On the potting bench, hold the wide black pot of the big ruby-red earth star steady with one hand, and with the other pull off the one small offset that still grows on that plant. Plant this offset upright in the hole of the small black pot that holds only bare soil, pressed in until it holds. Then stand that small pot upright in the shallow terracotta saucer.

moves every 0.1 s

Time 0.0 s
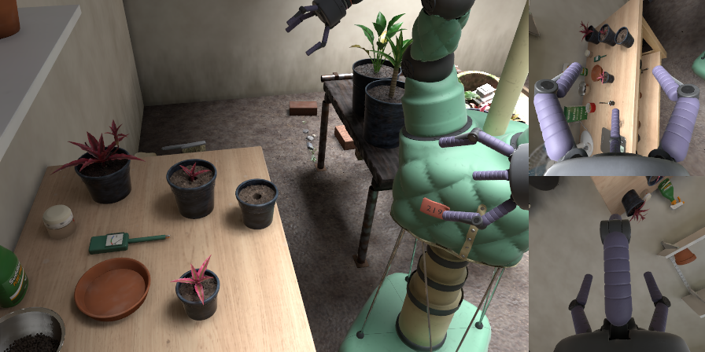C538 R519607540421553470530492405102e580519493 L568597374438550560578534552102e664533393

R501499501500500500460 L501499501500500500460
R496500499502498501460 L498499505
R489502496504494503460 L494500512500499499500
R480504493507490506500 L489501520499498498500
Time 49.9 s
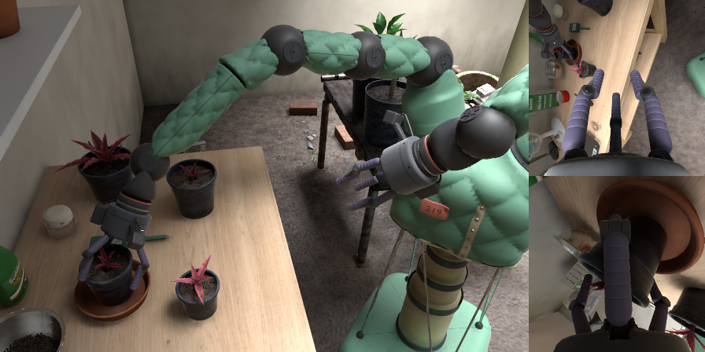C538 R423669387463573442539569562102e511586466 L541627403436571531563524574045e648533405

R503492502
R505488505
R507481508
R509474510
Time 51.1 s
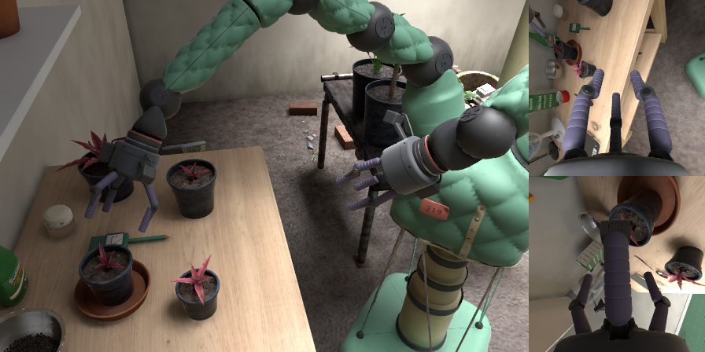C538 R430641398463573442539569561102e519558479 L541627403436571531563524574045e648533405

hold
hold
hold
hold
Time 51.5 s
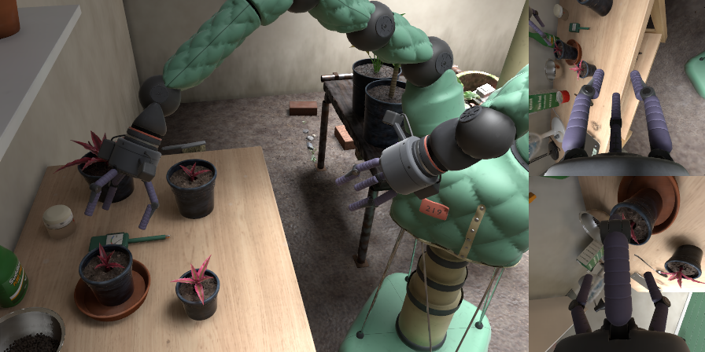C538 R430639398463573442539569562102e519558479 L541627403436571531563524574045e648533405

hold
R502497501
hold
hold
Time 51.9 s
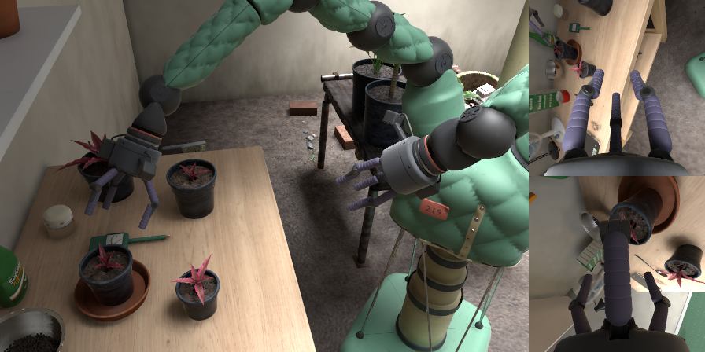C538 R430639398463573442539569562102e519558479 L541627403436571531563524574045e648533405

hold
hold
hold
hold
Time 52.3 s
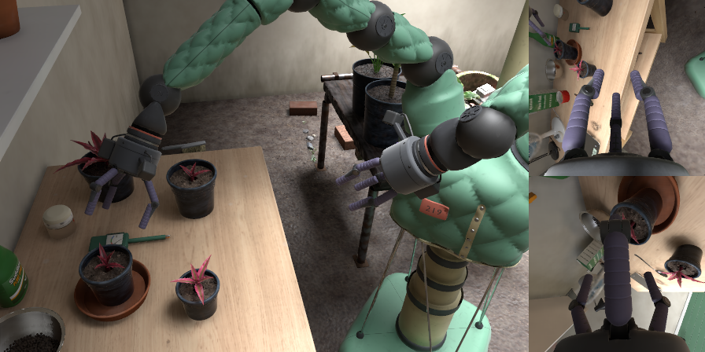C538 R430639398463573442539569562102e519558479 L541627403436571531563524574045e648533405

done
